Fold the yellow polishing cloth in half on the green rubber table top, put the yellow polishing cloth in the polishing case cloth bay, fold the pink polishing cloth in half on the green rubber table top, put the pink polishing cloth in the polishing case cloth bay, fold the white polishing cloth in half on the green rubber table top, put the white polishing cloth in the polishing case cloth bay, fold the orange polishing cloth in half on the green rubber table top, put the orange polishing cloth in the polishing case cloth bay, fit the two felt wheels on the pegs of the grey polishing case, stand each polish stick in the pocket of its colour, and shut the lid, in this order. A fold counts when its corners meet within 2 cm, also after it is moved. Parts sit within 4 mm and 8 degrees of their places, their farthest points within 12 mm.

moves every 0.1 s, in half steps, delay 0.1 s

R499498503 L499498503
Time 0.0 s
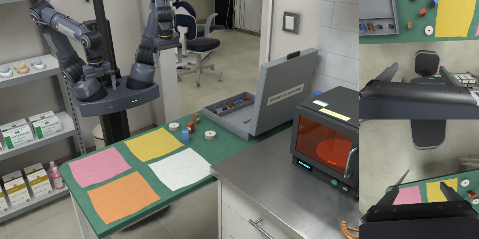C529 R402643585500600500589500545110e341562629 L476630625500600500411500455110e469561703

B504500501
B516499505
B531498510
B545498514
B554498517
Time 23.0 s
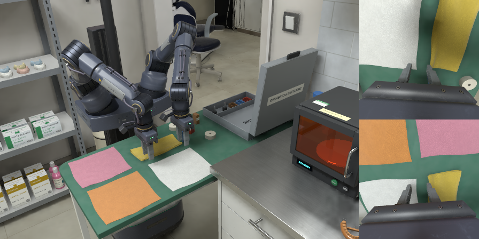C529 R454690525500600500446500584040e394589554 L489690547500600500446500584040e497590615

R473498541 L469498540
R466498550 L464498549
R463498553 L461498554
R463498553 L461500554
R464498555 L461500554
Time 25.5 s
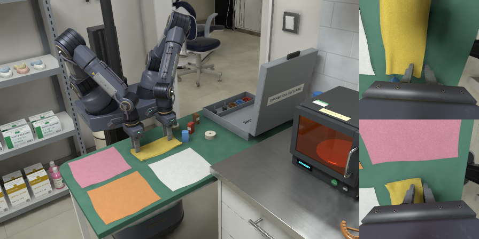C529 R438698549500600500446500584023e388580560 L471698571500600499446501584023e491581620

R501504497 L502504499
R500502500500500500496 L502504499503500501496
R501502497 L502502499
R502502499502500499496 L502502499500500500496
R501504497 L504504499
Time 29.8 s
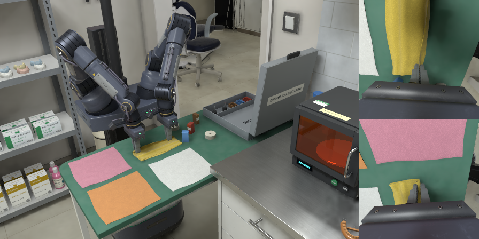C529 R439698547500600500446500584008e389581559 L473698568500600500446500584002e491583619

L503504501
hold
R500502500
hold
R500504500 L501502502
hold
hold
R500502500
L503504501
hold
R500504500
hold
hold
R500502500
hold
R500504500 L501502502
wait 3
R500502500 L503504501
hold
hold
R500496500 L502498499
R501490497 L502490499
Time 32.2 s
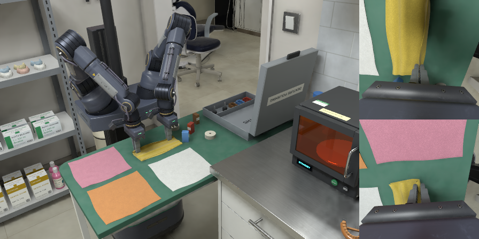C529 R439698547500600500446500584008e388581560 L473698568500600500446500584002e492583619

R503480497 L503480497
R503470497 L505470496
R507462491 L507462491
R509458486 L509456486
R512456482 L512456482
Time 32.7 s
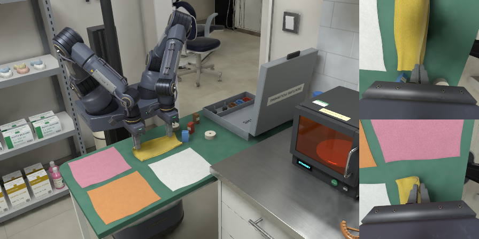C529 R441690544500600500446500584007e385578562 L475690566500600499446500584002e492580622

R512456480 L512458482
R512456482 L512456482
R511456485 L511456485500502500500
R510452487 L510452487
R505452491 L507452491
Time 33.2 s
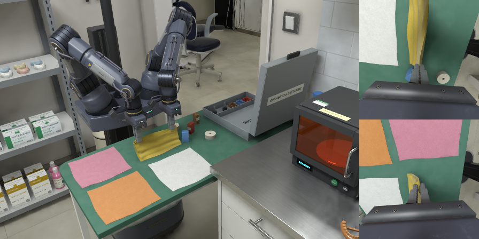C529 R444678539500600500446500584007e383576564 L478679561500600500446500584002e493578626

R502450495 L502450495
R502450499 L500452500
R501450502 L500450500
R499452503 L501452502
R498452501 L499450503
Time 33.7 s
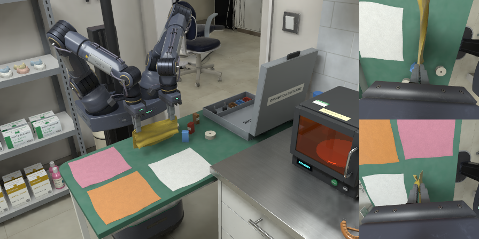C529 R444665538500600500446500584007e380572568 L478665560500600499447500585002e492574630

R500450500 L499450503
R501456502 L499456503
R501464502 L501464502
R499476503 L499476503
R499482503 L499482503
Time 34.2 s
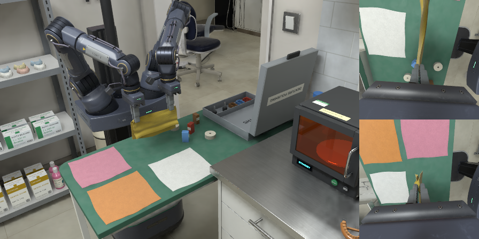C529 R444655538500600500446500584007e377570571 L478655560500600500447500585002e491572634

L499490503
hold
hold
hold
hold
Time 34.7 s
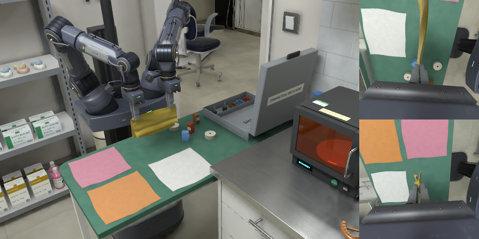C529 R444654538500600500446500584007e377570571 L478654560500600500447500585002e491572634

hold
hold
hold
hold
hold
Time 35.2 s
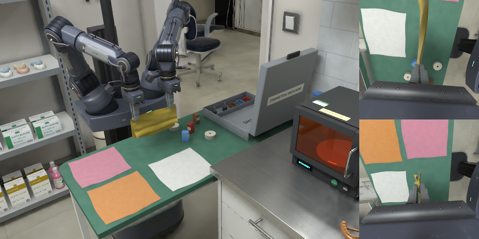C529 R444654538500600500446500584007e377570571 L478654560500600500447500585002e491572634

hold
hold
hold
hold
hold
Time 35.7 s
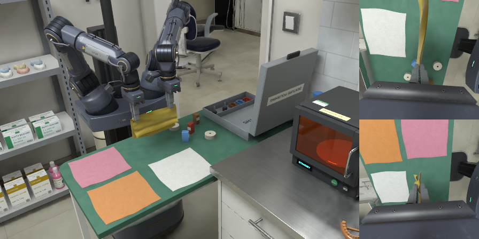C529 R444654538500600500446500584007e377570571 L478654560500600500447500585002e491572634

hold
hold
hold
B501502500
B504511500
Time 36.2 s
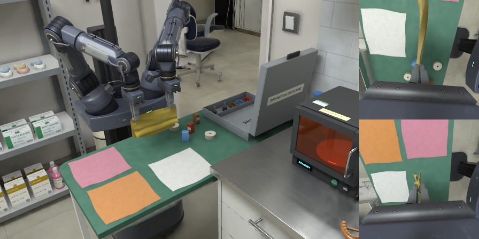C529 R444654538500600500446500584007e378570571 L478654560500600500447500585002e491572634

R501498502 B510524500
L508500503 B515537500
B519547500
B521553500
B523556499
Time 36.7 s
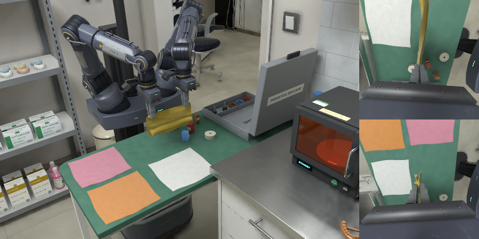C529 R466654542500600500446500584007e399570575 L500654564500600500446500584002e513572638

B522555499
B521552500
B518545500
B514534500
B509523500
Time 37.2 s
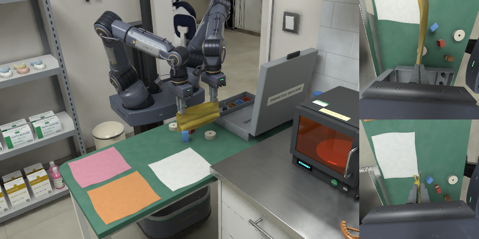C529 R494654547500600500446500584007e426570580 L528654569499600499447500585002e540572643

hold
hold
hold
hold
hold
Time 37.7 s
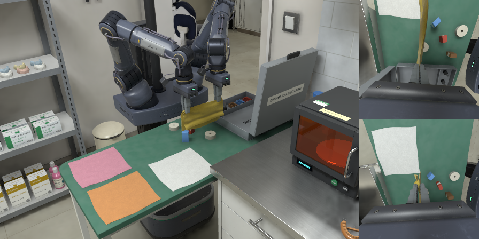C529 R495654548500600500446500584007e428570581 L529654569500600500447500585002e542572643

hold
hold
hold
hold
hold
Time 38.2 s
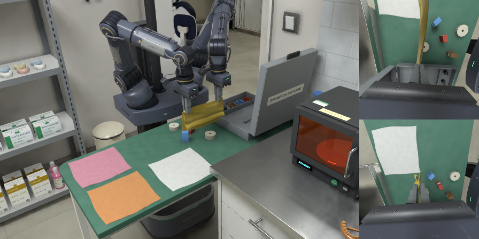C529 R495654548500600500446500584007e428570581 L529654569500600500447500585002e542572643

hold
hold
hold
hold
hold
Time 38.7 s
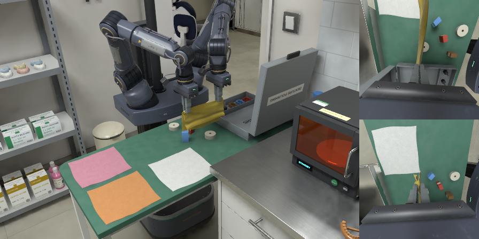C529 R495654548500600500446500584007e428570581 L529654569500600500447500585002e542572643

R507498506 L507500506
R517498510 L517500510
R530500516 L530498516
R540500519 L540498520499500498500
R553500524497498499500 L553500526497498499500
R561500529 L561500529
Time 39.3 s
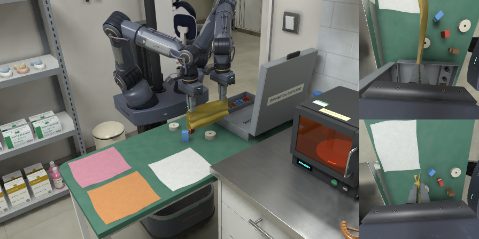C529 R503654551500600500446500584007e434571579 L537654573500600499447501585002e545571648

R566498532497500499500 L567500533497498499500
R569500533497500497500 L567500533
R571500532 L570498535499500496500
R571500532 L569498533
R571500532497498499500 L570500535499498498500
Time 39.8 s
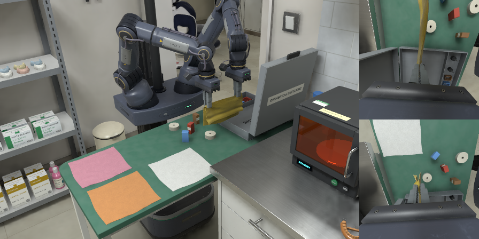C529 R519654558502600497446503584007e445574579 L553654580501600497446503584002e549570656

R569500533 L570500535497498499500
R569500533 L570498535
R571500532499500496500 L572498534499500496500
R571500532497500497500 L571500532499498496500
R568500531 L566500532
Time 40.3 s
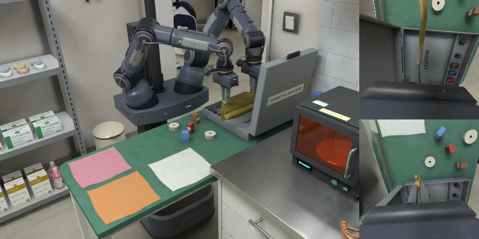C529 R541655567503600496445505583007e465580582 L574655590503600496445505583002e553570664

R569504533497498499500 L567502533497498499500
R566510530499498496500 L566510532
R548530524 L551530525497500497500
R529550514497500499500 L529550514
R513554506497500499500 L511554506499498496500
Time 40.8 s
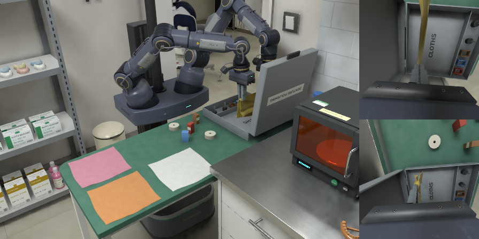C529 R557660575504600494444507583007e478589586 L591660597504600493444508583002e558572667

R503546501 L501548504
R496534500499498498500 L496532501
R496522501499498498500 L496520501
R496510501 L498510501
hold
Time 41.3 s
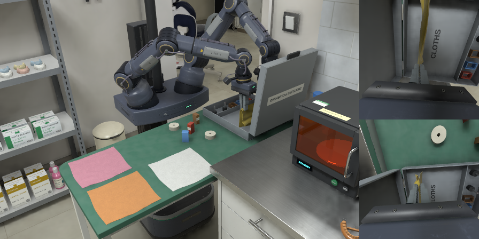C529 R559670575505600493444508582007e480591586 L592670598505600493444508582002e560574664

hold
hold
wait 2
R496498500 L496498500
hold
hold
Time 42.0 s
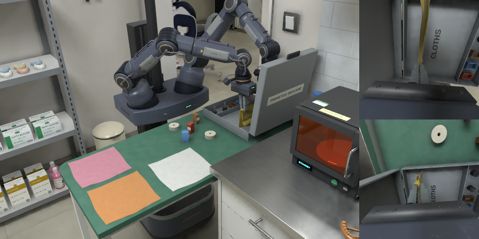C529 R558670575505600493444508582007e480591586 L592670598505600493444509582002e560574664

hold
R496502501 L496500501
R494504502 L495502504
R493508505 L494508507
R492512507 L492512507
R491516510 L491514510498500501500
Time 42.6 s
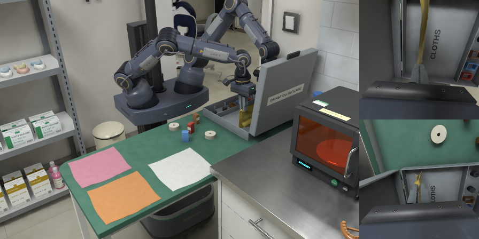C529 R558671576505600493444508582007e480591585 L591671598505600493444509582002e560574664

R488518513 L488516513
R485518517 L485516517
R484518519 L485518521
R483518522 L483518522
R483516522 L483516522
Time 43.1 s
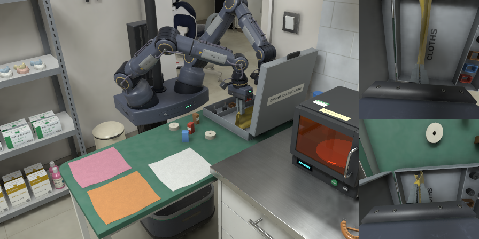C529 R555676579505600493444509582007e479590586 L589676602505600492444509582002e560573666

R483516522 L484516524
R483518522 L484518524
R483520522 L485520521
R485520521 L484520519
R485520521 L484520519
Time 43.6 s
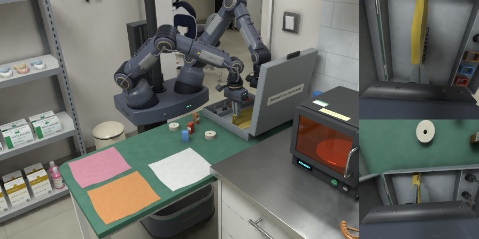C529 R551682585505600493444509582007e478588587 L584682608505600492444509582002e559572668

R484520519 L484520519
R484520519 L484520519
R484522519 L484520519
R484522519 L485520521
R484522519 L485522521
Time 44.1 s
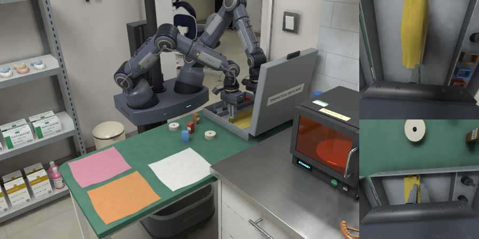C529 R548687590505600493444508582007e478587588 L581687613505600492444509582002e559572668

R485520521 L484520519
R483520522e503502501 L484520519
R485516521499502498500e503502501 L484516519
R485512517 L486512519
R487508516500500500500 L487508516
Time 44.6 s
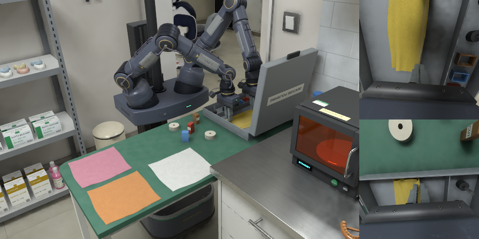C529 R544694596505600493444509583007e479587589 L577693618505600492444509582002e559572668

R488508513 L490508513
R491506510 L491506510
R494504507 L494502507
L495500504
hold
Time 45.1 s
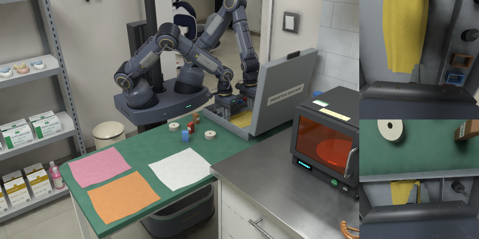C529 R542695598505600493444509583007e480587590 L576695621505600492444509582002e559572668

hold
hold
R495496504500500500503 L497498503500502500510
R492496507500500500513 L494498507500502500518
R491496510 L493498509
R491498510 L492498512
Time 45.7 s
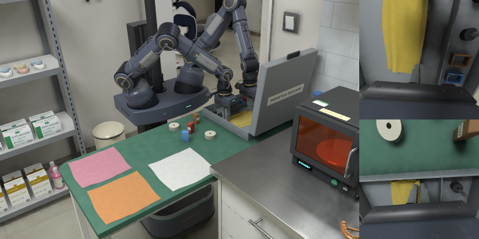C529 R542695599505600493444509583009e480587591 L575695622504600492444509583002e559572669

R490502513 L490500513
R488504513 L490502513500500500503
R488502513 L488502513
R488500513500500500496 L488500513500500500496
R490494513 L490494513
